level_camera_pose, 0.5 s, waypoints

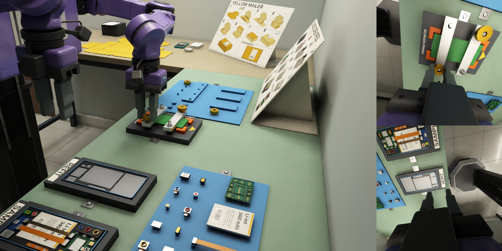R -245 254 540, 0 100 0, -95 0 32, 33. L -96 354 744, 0 100 0, 96 0 -29, 25. Base. Camera 411, 2 46 89, 100 -4 0
R439564385500600500405500532033 L476589436500600500596500471025 B500500500

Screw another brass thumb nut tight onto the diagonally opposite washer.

R439563385 L476589436500600500580500440000
